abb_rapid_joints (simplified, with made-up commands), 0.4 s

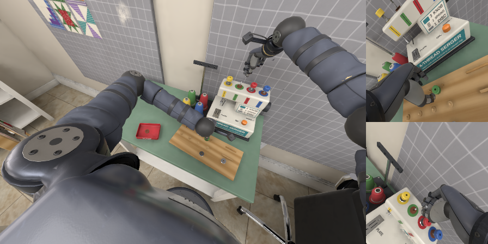R joints 94 1 -83 46 73 -64 24, 718 52 294, 0 0 -100, 92 40 -1, 3, tips 15 37 124, 24 55 126, 6 55 125, -10 40 59, -21 40 53. L joints 73 34 -106 118 28 -81 103, 469 95 55, 0 0 -100, -99 -11 0, 26, tips 15 -18 125, 15 -76 125, 6 -43 74, -10 -40 66, -21 -39 59. Torso joints 679. Base. Head 32 54. Camera 112 39 628, 50 30 -81, 52 -85 0
T_ROB_R: MoveAbsJ [93.5,0.6,-82.8,46.0,73.2,-63.7,24.1], v10, fine, tool0;
T_ROB_R: g_MoveTo 3.2;
T_ROB_R: Set_thumb [15.3,37.3,123.9];
T_ROB_R: Set_index [24.0,55.5,125.5];
T_ROB_R: Set_middle [5.6,55.4,125.2];
T_ROB_R: Set_ring [-9.7,40.3,58.9];
T_ROB_R: Set_little [-21.4,40.2,53.3];
T_ROB_L: MoveAbsJ [73.0,34.3,-105.9,117.6,27.7,-80.9,103.0], v10, fine, tool0;
T_ROB_L: g_MoveTo 26.2;
T_ROB_L: Set_thumb [15.0,-18.3,124.5];
T_ROB_L: Set_index [15.0,-75.5,125.3];
T_ROB_L: Set_middle [6.2,-43.4,73.7];
T_ROB_L: Set_ring [-9.8,-39.9,65.9];
T_ROB_L: Set_little [-21.4,-38.8,59.4];
Set_torso [678.8];
Set_base [0.0,0.0,0.0];
Set_head [31.5,54.5];

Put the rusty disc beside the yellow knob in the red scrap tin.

T_ROB_R: MoveAbsJ [92.9,17.9,-82.0,65.9,73.2,-65.9,26.4], v300, fine, tool0;
T_ROB_R: g_MoveTo 0.0;
T_ROB_R: Set_thumb [15.3,46.3,120.9];
T_ROB_R: Set_index [22.9,50.5,123.5];
T_ROB_R: Set_middle [5.6,50.4,123.2];
T_ROB_R: Set_ring [-9.7,41.1,57.4];
T_ROB_R: Set_little [-21.2,40.8,52.5];
T_ROB_L: MoveAbsJ [79.8,37.2,-104.8,119.9,34.0,-73.8,91.5], v150, fine, tool0;
T_ROB_L: g_MoveTo 26.3;
T_ROB_L: Set_thumb [15.2,-18.4,124.5];
T_ROB_L: Set_index [14.9,-75.4,125.2];
T_ROB_L: Set_middle [6.7,-43.3,73.3];
T_ROB_L: Set_ring [-9.9,-40.6,65.4];
T_ROB_L: Set_little [-21.2,-38.9,59.3];
Set_head [31.4,54.4];
